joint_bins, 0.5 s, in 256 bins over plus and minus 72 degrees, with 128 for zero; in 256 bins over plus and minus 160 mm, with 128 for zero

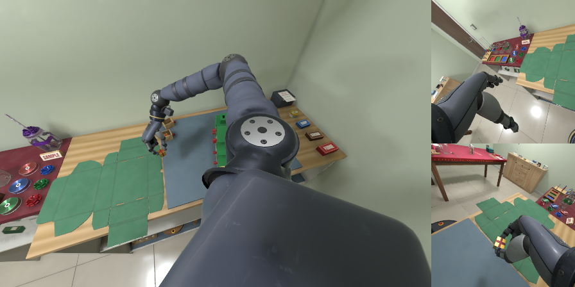R joints 84 67 -109 88 135 -58 -60, 454 -308 151, -31 14 -94, 42 91 0, 11, tips 15 28 125, 15 65 125, 7 44 64, -10 42 58, -21 41 52. L joints 112 56 -91 130 76 -85 74, 459 180 397, 0 0 -100, -100 0 0, 96, tips 15 12 123, 21 -106 124, 4 -106 125, -13 -107 122, -28 -104 102. Torso joints 817. Base. Head -66 52. Camera 80 -69 681, 24 -56 -79, -92 -40 0

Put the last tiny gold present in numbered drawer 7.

138 149 129 142 105 157 192 0 128 128 128 128 128 128 128 128 128 128 128 128 128 128 128 128 128 128 128 128 128 128 255 128 128 128 128 128 128 128 128 128 128 128 128 128 128 128 129 128 128 128 128 128
